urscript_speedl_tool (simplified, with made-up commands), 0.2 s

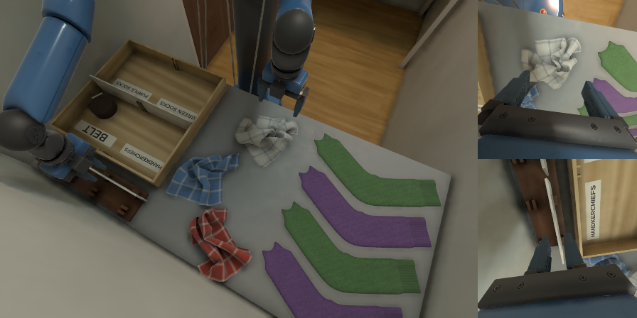R -407 581 207, 0 100 0, 48 0 88, 26. L 87 551 386, 0 100 0, 87 0 -49, 94. Base. Camera 731, -4 93 37, 100 4 0

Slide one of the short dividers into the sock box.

right: speedl(in_tool([0.000, 0.000, 0.019, 0.00, 0.00, 0.00]), a=5)
right: rq_move(183)
left: speedl(in_tool([-0.001, 0.000, 0.020, 0.00, 0.00, 0.00]), a=5)
left: rq_move(0)
set_base([0.000, 0.000, 0.00])
